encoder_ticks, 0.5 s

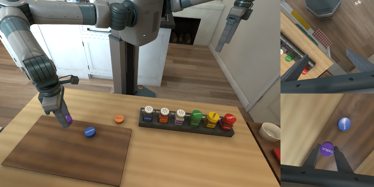R joints 71 116 -87 109 -87 74 -65, 239 -715 77, 0 0 -100, 84 -54 0, 46. L joints 111 12 -89 86 -69 97 -105, 586 -17 318, 0 0 -100, 0 100 0, 128. Torso joints 617. Base. Camera 703 -800 593, -45 58 -68, 76 65 5
2858,3371,1061,3290,1061,2893,1313,46,3315,2188,1032,3022,1258,3148,850,128,617,0,0,2048

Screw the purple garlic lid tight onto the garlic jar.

2873,3192,1174,3399,1029,3014,1078,36,3314,2188,1031,3025,1257,3146,852,128,619,0,0,2048
